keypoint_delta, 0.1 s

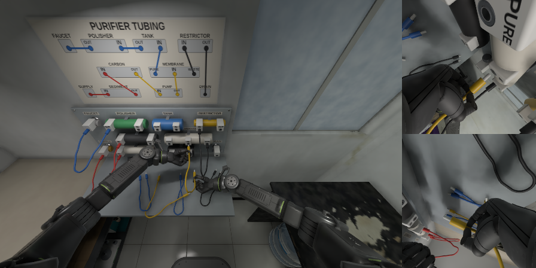R -41 624 332, -93 -20 31, -24 97 -8, 0, tips 15 31 90, 16 45 92, 5 38 53, -8 36 47, -18 35 43. L -50 522 418, 92 -35 16, -34 -93 -10, 0, tips 15 -33 89, 16 -46 91, 6 -38 53, -9 -36 47, -18 -35 43. Base. Head 0 44. Camera 746, 0 69 72, 100 0 0

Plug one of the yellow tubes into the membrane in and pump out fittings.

R500500500501496500499504499t505527477i507473474m500499501r500500500l500500500 L499499504497493503501501502t505474477i507528475m500500500r500501500l501501501 B500500500 E500500
